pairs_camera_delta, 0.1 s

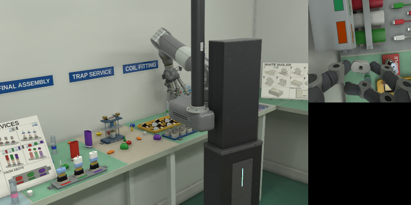R 134 -71 2232, 20 88 43, 57 25 -78, 34, tips 0 -28 175, 30 115 165, 0 30 180, -30 -16 151. Base. Camera 1434, -3 -97 -24

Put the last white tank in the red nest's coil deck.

position x=-6 y=-1 z=-12 rotation rx=-0.1 ry=-1.5 rz=-0.4 grip=-15 thumb thumb_x=+0 thumb_y=+2 thumb_z=-1 index index_x=+0 index_y=+0 index_z=+0 middle middle_x=+0 middle_y=-3 middle_z=-1 ring ring_x=+0 ring_y=+0 ring_z=+0 | base forward=+0 left=+0 turn_left=+0.0
